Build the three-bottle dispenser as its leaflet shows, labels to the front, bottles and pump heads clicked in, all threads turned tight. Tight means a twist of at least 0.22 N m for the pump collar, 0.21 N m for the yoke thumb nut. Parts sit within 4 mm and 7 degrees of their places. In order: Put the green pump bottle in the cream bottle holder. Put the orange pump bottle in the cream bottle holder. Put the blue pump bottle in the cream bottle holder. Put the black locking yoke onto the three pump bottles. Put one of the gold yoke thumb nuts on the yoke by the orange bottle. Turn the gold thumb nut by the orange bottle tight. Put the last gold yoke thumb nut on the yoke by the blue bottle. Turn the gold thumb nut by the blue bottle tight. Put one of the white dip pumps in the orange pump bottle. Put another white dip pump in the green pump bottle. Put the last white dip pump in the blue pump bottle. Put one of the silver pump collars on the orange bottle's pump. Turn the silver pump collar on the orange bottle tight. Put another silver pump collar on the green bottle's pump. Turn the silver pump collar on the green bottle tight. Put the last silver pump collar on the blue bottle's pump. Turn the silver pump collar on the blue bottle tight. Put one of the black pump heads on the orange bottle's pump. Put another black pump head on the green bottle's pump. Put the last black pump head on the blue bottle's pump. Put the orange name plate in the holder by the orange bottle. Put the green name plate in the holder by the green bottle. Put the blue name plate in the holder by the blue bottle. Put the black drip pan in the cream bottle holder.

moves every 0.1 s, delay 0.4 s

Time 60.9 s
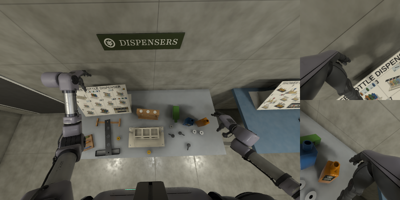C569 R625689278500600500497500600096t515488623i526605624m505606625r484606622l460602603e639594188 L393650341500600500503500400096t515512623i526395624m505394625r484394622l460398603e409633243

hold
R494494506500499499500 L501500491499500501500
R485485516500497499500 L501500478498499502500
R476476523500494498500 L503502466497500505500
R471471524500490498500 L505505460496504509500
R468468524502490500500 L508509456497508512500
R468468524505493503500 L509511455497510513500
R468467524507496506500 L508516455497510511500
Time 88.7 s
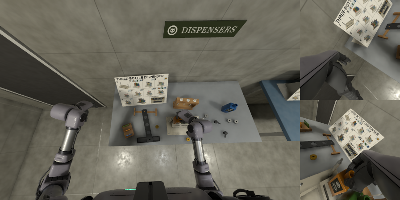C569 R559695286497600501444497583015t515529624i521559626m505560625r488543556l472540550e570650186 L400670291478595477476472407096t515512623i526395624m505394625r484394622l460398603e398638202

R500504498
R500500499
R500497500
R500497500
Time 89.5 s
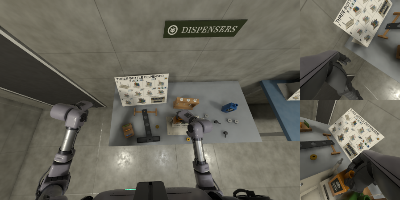C569 R559694286497600501444498583015t515530624i521559625m505561625r488543556l472540550e570650187 L400669291478595477476472407096t515512623i526395624m505394625r484394622l460398603e398638202

R500500500
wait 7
R500500500t504530489i499484494m500486494
Rt501509498i500495499m500496499
Rt500499500i500501500m500501500
hold
Rt500500499i500500499
Ri500500499m500501500
Rt500498500i500503500m500503500
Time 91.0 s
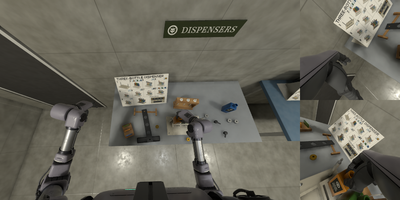C569 R559694286497600501444498583017t515528624i522560626m505561626r488543556l472540550e570650187 L400670291478595477476472407096t515512623i526395624m505394625r484394622l460398603e398638202

Rt500495500i501509500m500507500r500499503l500499503
Rt500492501i501511500m500509500r500498506l500499504
Rt500494501i501507500m500506500r500497507l500499505
Rt500498501r500498506l500499505
Rr500499504l500499504
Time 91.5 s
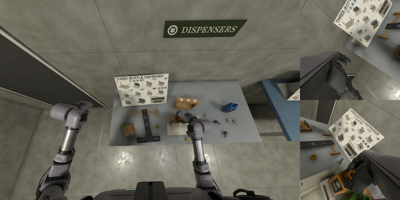C569 R559694286497600501444498583023t515526624i522563626m505564625r488543556l472540550e570650187 L400670291478595477476472407096t515512623i526395624m505394625r484394622l460398603e398638202

R500498500t500501500l500499503
R500488500l500499502
R502478500t500499500i500501500m500502500r500500501
R508474502500502500500t500497500i500504500m500504500
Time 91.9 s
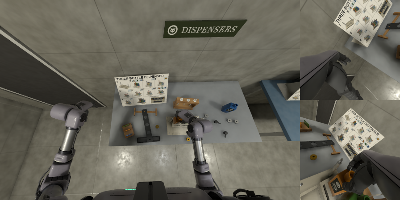C569 R559694286497600501444498583036t515520625i523572626m505571625r489540564l473539557e570650187 L400670291478595477476472407096t515512623i526395624m505394625r484394622l460398603e398638202

R518477504500505500500
R535486509500509500500
R551495512500513500500
R558499513500514500500
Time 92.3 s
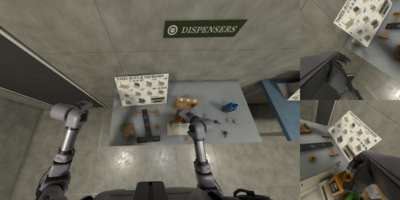C569 R560688286497600501444498583037t515520625i523572626m505572625r489540566l473538559e571650187 L400670291478595477476472407096t515512623i526395624m505394625r484394622l460398603e398638202

R556501513500514500500
R557502514500515499500
R557502513500515499500
R556502512500514499500
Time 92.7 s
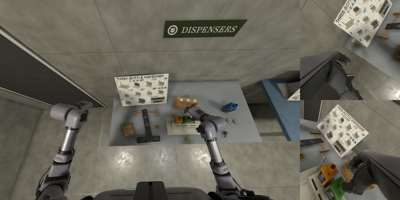C569 R577683290497600501457498590042t515518625i523576626m505575626r489540566l473538559e592644188 L400670291479595477476472407096t515512623i526395624m505394625r484394622l460398603e398638202

R558502513500514499500
R556502513500514499500
R556502513500515499500
R557503514500515499500
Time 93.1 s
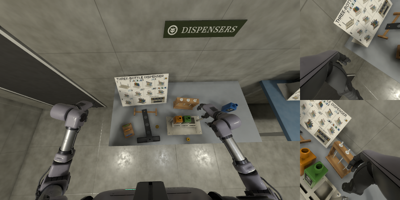C569 R601684296498600501477499597042t515518625i523576626m505575626r489540566l473538559e616630191 L400670291479595477476472407096t515512623i526395624m505394625r484394622l460398603e398638202

R556502514500514499500
R557502513500515499500
R558502513500515499500
R556503513500514499500
